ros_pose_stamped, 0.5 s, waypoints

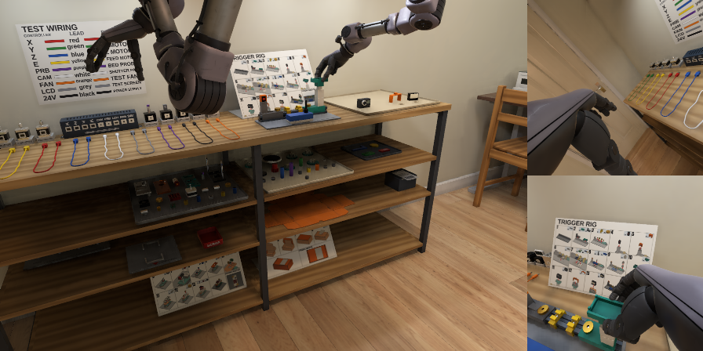R 485 -544 1012, 22 48 -85, 92 -40 1, 31, tips 15 23 124, 22 69 125, 5 69 125, -12 43 55, -28 40 51. L 472 334 1141, 12 23 -97, -62 -74 -25, 96, tips 15 12 123, 26 -105 124, 5 -106 125, -16 -106 122, -40 -102 103. Base. Camera -479 715 1236, 67 -62 -39, -69 -72 -5
right_pose: {position: {x: 0.4847, y: -0.5436, z: 1.0121}, orientation: {x: -0.803, y: -0.528, z: -0.233, w: 0.148}}
right_gripper: {position: 0.0308}
right_thumb: {thumb_x: 0.0146, thumb_y: 0.0234, thumb_z: 0.1241}
right_index: {index_x: 0.0225, index_y: 0.0692, index_z: 0.1253}
right_middle: {middle_x: 0.0050, middle_y: 0.0692, middle_z: 0.1250}
right_ring: {ring_x: -0.0118, ring_y: 0.0432, ring_z: 0.0554}
right_little: {little_x: -0.0278, little_y: 0.0402, little_z: 0.0506}
left_pose: {position: {x: 0.4722, y: 0.3342, z: 1.1407}, orientation: {x: -0.933, y: 0.336, z: -0.017, w: 0.128}}
left_gripper: {position: 0.0960}
left_thumb: {thumb_x: 0.0150, thumb_y: 0.0120, thumb_z: 0.1231}
left_index: {index_x: 0.0259, index_y: -0.1054, index_z: 0.1244}
left_middle: {middle_x: 0.0050, middle_y: -0.1062, middle_z: 0.1253}
left_ring: {ring_x: -0.0161, ring_y: -0.1063, ring_z: 0.1217}
left_little: {little_x: -0.0397, little_y: -0.1020, little_z: 0.1032}
base: {forward: 0.0000, left: 0.0000, turn_left: 0.000}

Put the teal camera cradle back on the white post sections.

right_pose: {position: {x: 0.4844, y: -0.5437, z: 1.0096}, orientation: {x: -0.803, y: -0.529, z: -0.232, w: 0.148}}
right_gripper: {position: 0.0161}
right_thumb: {thumb_x: 0.0179, thumb_y: 0.0533, thumb_z: 0.1139}
right_index: {index_x: 0.0215, index_y: 0.0537, index_z: 0.1202}
right_middle: {middle_x: 0.0050, middle_y: 0.0542, middle_z: 0.1200}
right_ring: {ring_x: -0.0117, ring_y: 0.0432, ring_z: 0.0554}
right_little: {little_x: -0.0275, little_y: 0.0403, little_z: 0.0506}
left_pose: {position: {x: 0.4722, y: 0.3341, z: 1.1407}, orientation: {x: -0.933, y: 0.336, z: -0.017, w: 0.128}}
base: {forward: 0.0000, left: -0.0001, turn_left: 0.000}
